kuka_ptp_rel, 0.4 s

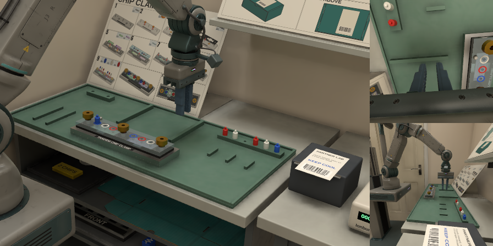R joints 23 31 12 100 -8 50 85, 562 -126 92, 0 0 -100, -100 4 0, 18. Torso joints 452. Camera -497 -769 620, 78 47 -42, 53 -85 4

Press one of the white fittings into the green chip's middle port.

PTP_REL {A1 3.72, A2 8.74, A3 -1.67, A4 -15.95, A5 0.25, A6 7.05, A7 -7.05}
